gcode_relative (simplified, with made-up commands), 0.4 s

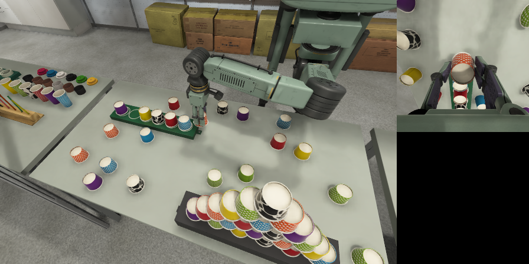R 542 -380 946, 0 1 -100, 100 -1 0, 51. Base. Camera 1037 -183 1517, -57 -25 -78, -33 94 -7

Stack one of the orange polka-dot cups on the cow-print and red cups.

G91 G1 X-6.5 Y-97.2 Z2.0 A0.0 B0.0 C0.0 S50.5
